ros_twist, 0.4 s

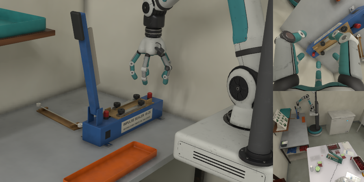R 523 -129 1001, -1 0 -100, 100 2 -1, 101, tips 0 -64 147, 54 -17 147, 33 45 147, -33 45 147, -54 -17 147. Base. Camera -454 1107 1498, 61 -72 -33, -75 -66 5

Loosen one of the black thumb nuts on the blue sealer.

twist: {linear: {x: 0.018, y: -0.004, z: -0.018}, angular: {x: -0.01, y: -0.01, z: -1.40}}
gripper: {position: 0.070}
thumb: {thumb_x: 0.000, thumb_y: 0.027, thumb_z: 0.000}
index: {index_x: -0.031, index_y: 0.009, index_z: 0.000}
middle: {middle_x: -0.020, middle_y: -0.029, middle_z: 0.000}
ring: {ring_x: 0.020, ring_y: -0.029, ring_z: 0.000}
little: {little_x: 0.031, little_y: 0.011, little_z: 0.000}
cmd_vel: {linear: {x: 0.000, y: 0.000}, angular: {z: 0.000}}
